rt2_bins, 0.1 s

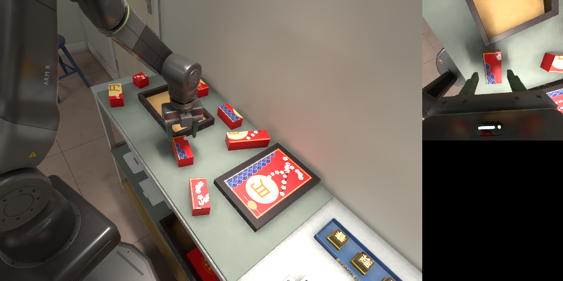R 480 -68 102, 0 0 -100, 81 -59 0, 65. Camera 54 -411 668, 60 33 -73, 57 -82 9

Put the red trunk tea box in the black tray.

0 127 128 123 128 128 127 104
